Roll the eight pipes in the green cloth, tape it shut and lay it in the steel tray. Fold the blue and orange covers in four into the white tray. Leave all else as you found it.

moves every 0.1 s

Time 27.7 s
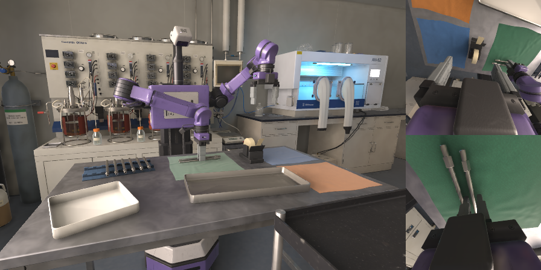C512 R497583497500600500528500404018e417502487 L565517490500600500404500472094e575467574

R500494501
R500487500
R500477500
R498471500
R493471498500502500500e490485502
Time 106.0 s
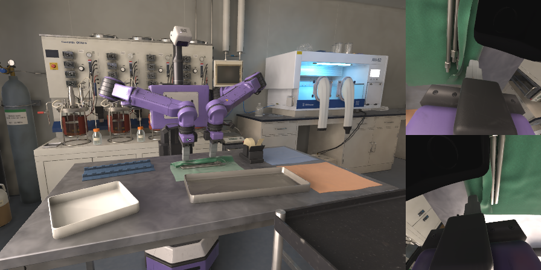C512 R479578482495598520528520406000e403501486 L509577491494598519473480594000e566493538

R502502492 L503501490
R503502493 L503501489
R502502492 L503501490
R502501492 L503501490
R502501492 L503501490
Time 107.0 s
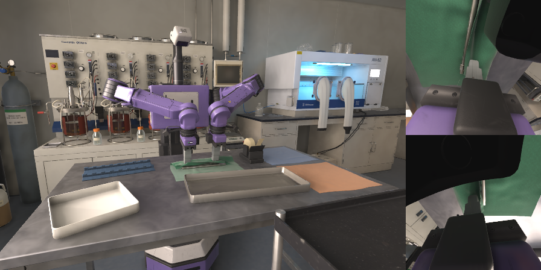C512 R481580475495598520528521406000e406503486 L512578482494598519473480594000e563495534

R503500489 L503501491
R503500489 L503500491
R503501490 L502500491
R503500490 L502500492
R503500490 L502500492
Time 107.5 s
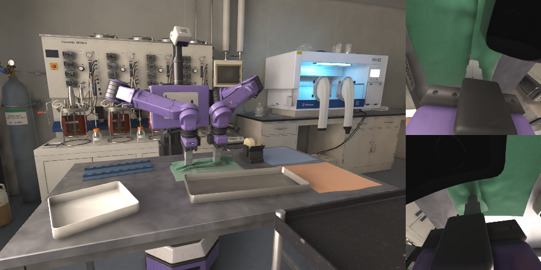C512 R483580471495598520528520406000e409504486 L513578478494598519473480594000e561497533

R503500489 L503500492
R503501489e506507499 L503500491
R503500490 L503501491
R503500490 L502501491
R503500490 L502501491
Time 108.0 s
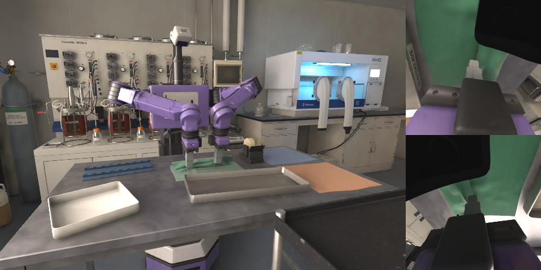C512 R484580466495598520528520406000e411506485 L514579474494598519473480594000e559498531

R504500490 L503500491
R504500489 L503500491
R503500490 L503500491
R502500491 L502500493
R501500493 L502500494
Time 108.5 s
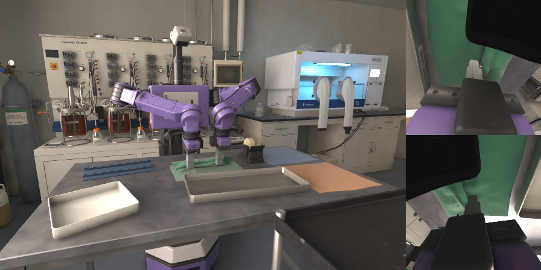C512 R485580462495598520528521406000e414507486 L515579470494598519473480594000e557500530

hold
hold
R501500500
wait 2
R500500497499500500510 L503500498499500500510
R500500494497500500500 L506500496498500500500
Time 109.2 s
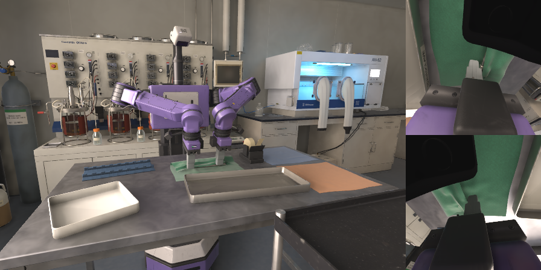C512 R485580461495598520528520406000e415507486 L516579470494598519473480594000e557500530

R500500490496500499500 L512500493496500499500
R501499487494500499505 L516500491495500498505e508503504
R500499484494500498500 L518500489494500498500
R500499483493500498506 L518500488494500498506
R500500483494500498500 L519500488494500498500
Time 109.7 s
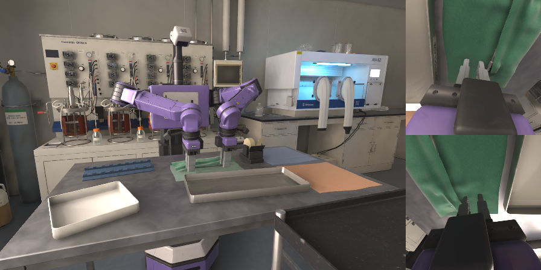C512 R486580455497599512528512405021e414506486 L522579466496599512472487595021e560501531

R500500483494500498504 L519500489494500498504
R501501485494500498500 L518501489494500498500
R501501486494500499500e498503500 L516502490494500498500
R501503489495500499500 L513504491
R500504491496500499500 L510506493496500499500
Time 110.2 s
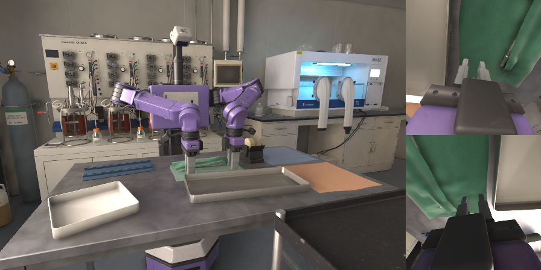C512 R486580449499600503528504404025e414507486 L529580461499600504472496596025e562501533

R500506493497500499500 L507507494
R500506494 L505508495497500499500
R501506496 L503506497
R501505497499500500500 L502506498
L501503499
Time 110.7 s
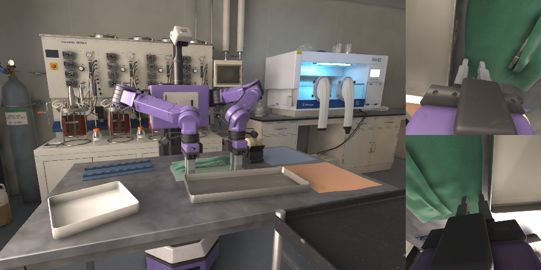C512 R486583446499600501528501404025e415508486 L531583459500600500472499596025e562502532

hold
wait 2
R500500500 L500500500
R500501500 L500501500
R500503500 L500502500
R500504500 L500502500
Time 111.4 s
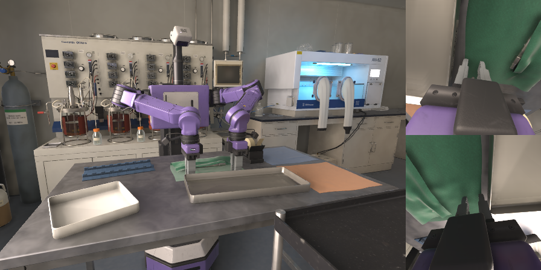C512 R486583446499600500528500404025e415509486 L532583459500600500472499596025e562503532

R500504500 L500502500
R500504500
R500504500 L500502500
R499505500 L500502500
R499504501500500500497 L500503500500500500497
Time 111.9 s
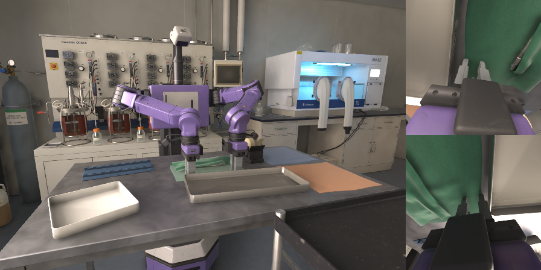C512 R486584446500600500528500404025e415509486 L532584459500600500472500596025e562503532

L500504500
R499504502500500500493 L500504501500500500495
L499504502
R499503502500500500497 L499504502500500500495
R499503502 L499503502
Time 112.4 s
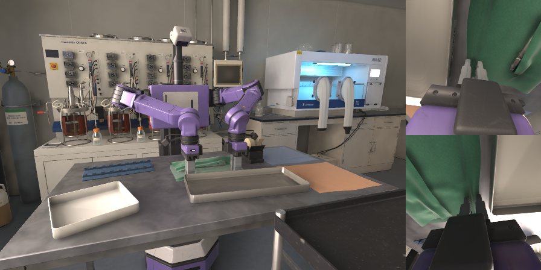C512 R486584447500600499528499404015e414509486 L531584459500600500472500596015e563503532

R499504502501500500497 L500503502501500500497
R499504502 L500503503
R499503502501500500497 L500503503501500500497
R499503502 L500503503
R499504502500501501497 L500504503500500500497
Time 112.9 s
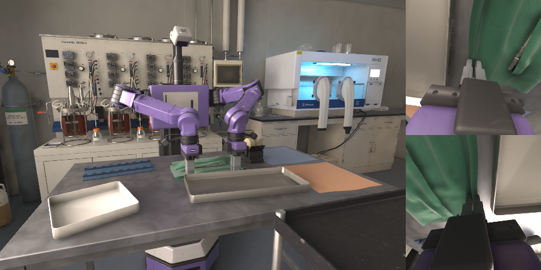C512 R486584448500600500528500404007e414509485 L531584460500600500472500596009e563502533

R499504502
R499504502500500500505 L499504503
R499503502
R499504502501500500495 L500503502501500500495
R499504502 L500503502
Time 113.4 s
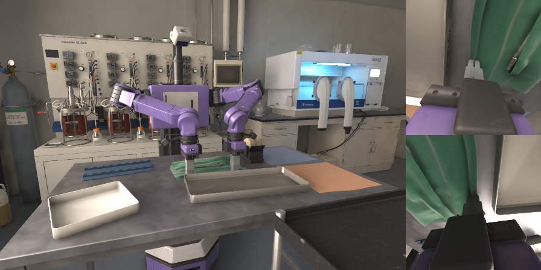C512 R485584448500600499528499404002e413508485 L531584461500600499472501596002e564502533

L500504502
hold
R499504501 L500503501
hold
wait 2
R499501500 L500500501
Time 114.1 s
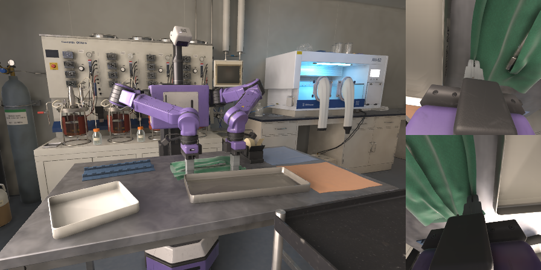C512 R485584449500600500528500404002e413508485 L531584461500600500472500596002e564502533

R499497501 L500496502
R499491501 L500491503
R499485502 L500485503
R498481503 L499481505
R498481505 L498481506
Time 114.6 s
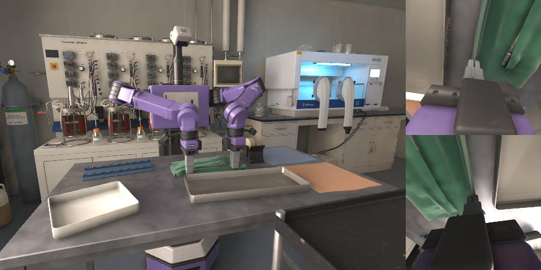C512 R485579450500600500528500404002e412505486 L531579463500600500472500596002e565499535

R498483506 L498482506
R497483506 L498483507
R497484508499499500500 L498484509499499500500
R497484510e490492501 L497484511
R497485512 L497485512
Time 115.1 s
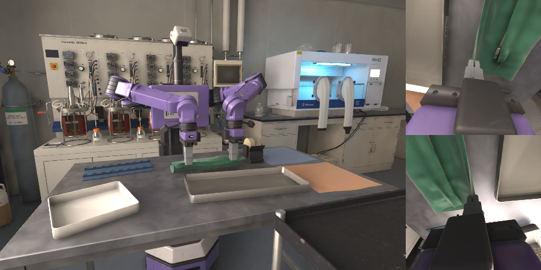C512 R484572453500600499529499404002e409500486 L529572466500600499471501596002e567494538

R496485512499500500500 L497485512499500499500e507492509
R496486512498500500500 L497487512
R496488513 L496487513498500499500
R496489514498500500500 L496488514
R495489515 L495489515498500500500
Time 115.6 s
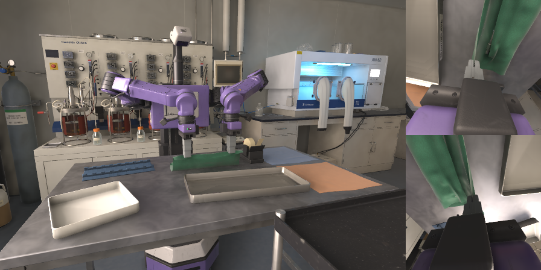C512 R483567458501600497528497404002e405496487 L528567471501600497471504596002e570489542

R495490515498500499500 L495491515
R495491515 L495492516498500499500
R495493516498500499500 L495493516
R495494517498500500500e490494503 L495494517498500499500
R494496517497500500500 L495495517498500499500
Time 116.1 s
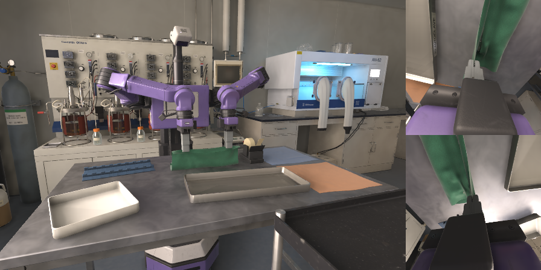C512 R480563465502600493528493404002e400492489 L526563479502600493471507596002e572485547

R494497517 L495497517498500499500
R495498515498500499500 L496498515498500499500
R496499511 L497499511
R498500507 L498500507
hold
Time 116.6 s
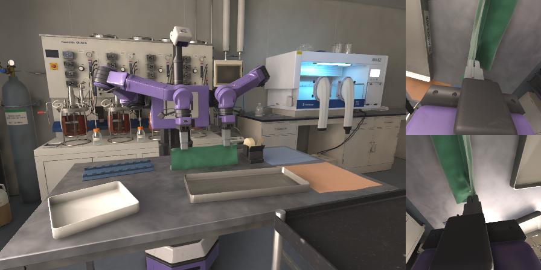C512 R479563471503600491528490405002e397490490 L524563484503600491472509595002e574483551

hold
hold
R499500502 L500500502499500500500
R498501505499500500500 L499500505
R497502509 L498501509e505502505
